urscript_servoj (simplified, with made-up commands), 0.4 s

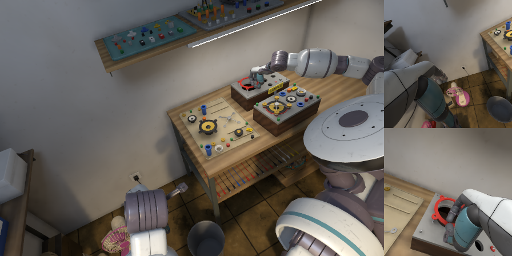R joints 139 78 -96 109 64 -66 64, 770 -477 138, 13 13 -98, 91 -42 6, 0, tips 23 45 134, 27 69 137, 9 56 78. L joints 39 82 41 129 88 -99 33, 513 456 293, 0 0 -100, -100 0 0, 119, tips 21 14 152, 30 -130 154, 6 -130 154. Torso joints 270. Base. Camera 130 503 944, 59 -42 -69, -69 -71 -16
right: servoj([2.4282, 1.3626, -1.6721, 1.9014, 1.1219, -1.1488, 1.1207])
right: rq_move(255)
right: set_thumb([0.023, 0.045, 0.134])
right: set_index([0.027, 0.069, 0.137])
right: set_middle([0.009, 0.056, 0.078])
left: servoj([0.6847, 1.4242, 0.7069, 2.2468, 1.5393, -1.7255, 0.5842])
left: rq_move(0)
left: set_thumb([0.021, 0.014, 0.152])
left: set_index([0.030, -0.130, 0.154])
left: set_middle([0.006, -0.130, 0.154])
set_torso([0.270])
set_base([0.000, 0.000, 0.0000])

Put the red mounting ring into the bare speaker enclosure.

right: servoj([2.4234, 1.3645, -1.6724, 1.9022, 1.1222, -1.1438, 1.1295])
right: rq_move(254)
right: set_thumb([0.027, 0.059, 0.127])
right: set_index([0.031, 0.054, 0.127])
